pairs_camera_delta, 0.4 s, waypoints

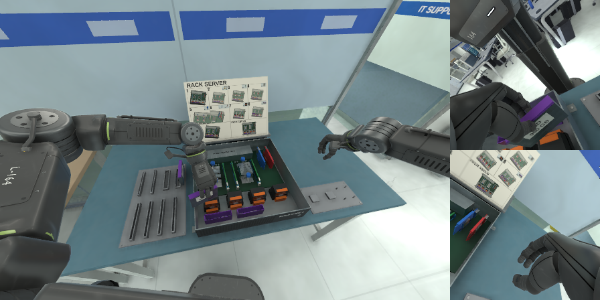R 372 16 564, 0 70 72, 8 -72 69, 18, tips 13 24 104, 20 54 106, 5 55 105, -8 34 55, -18 33 50. L -73 141 509, 0 69 72, -44 -65 62, 8, tips 13 -28 104, 21 -49 105, 5 -49 105, -8 -28 56, -18 -34 44. Base. Camera 633, 0 -69 -72

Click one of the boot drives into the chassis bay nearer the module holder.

R: position x=+1 y=+0 z=+0 rotation rx=+0.0 ry=-0.1 rz=-0.1 grip=-1 thumb thumb_x=+0 thumb_y=-1 thumb_z=+0 index index_x=+0 index_y=+0 index_z=+0 middle middle_x=+0 middle_y=+0 middle_z=+1 ring ring_x=-1 ring_y=+0 ring_z=+0 little little_x=+0 little_y=+0 little_z=+0 | L: position x=+46 y=+56 z=+10 rotation rx=-0.2 ry=+11.3 rz=+11.2 grip=-8 thumb thumb_x=+7 thumb_y=-41 thumb_z=-29 index index_x=-5 index_y=+22 index_z=-12 middle middle_x=-2 middle_y=+23 middle_z=-15 ring ring_x=+0 ring_y=+0 ring_z=+1 little little_x=+0 little_y=+0 little_z=+1 | base forward=+0 left=+0 turn_left=+0.0
